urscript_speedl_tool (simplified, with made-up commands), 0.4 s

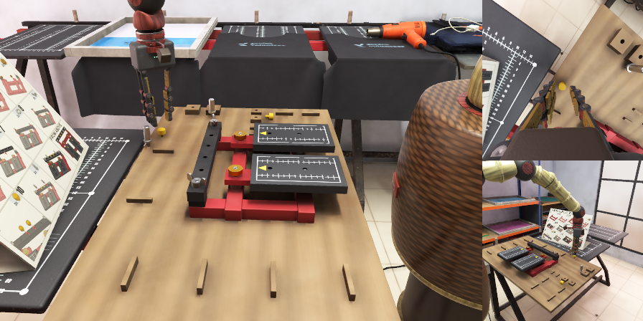R -205 385 908, 0 100 0, 84 0 54, 32. Camera 461, 0 50 87, 100 1 0

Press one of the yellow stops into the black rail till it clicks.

speedl(in_tool([-0.003, -0.001, -0.001, 0.00, 0.00, 0.00]), a=5)
rq_move(194)
